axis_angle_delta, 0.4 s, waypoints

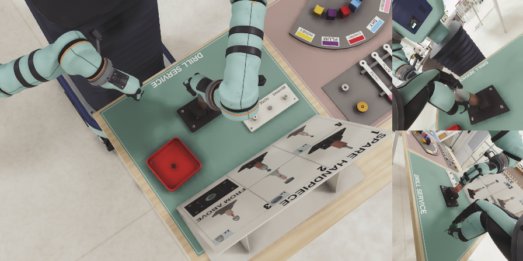R 389 -87 77, 4 3 -100, 83 55 5, 2, tips 12 28 104, 13 48 105, 6 38 53. L 495 41 106, 0 0 -100, 97 26 0, 29, tips 14 -18 104, 20 -60 105, 6 -60 105. Base. Camera 835 -232 1234, -24 18 -95, 58 82 1

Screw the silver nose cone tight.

right position: 0.0 0.0 0.0; rotation: -0.16 0.12 -0.98 0.8; gripper: 0.0; thumb: 0.1 0.9 -0.2; index: 0.1 -0.8 -0.2
left position: -0.1 0.1 0.0; rotation: 0.00 0.00 1.00 38.2; gripper: 2.8; thumb: -0.1 0.0 0.0; index: 0.0 0.0 0.0; middle: 0.0 0.0 0.0
base: 0.0 0.0 0.0
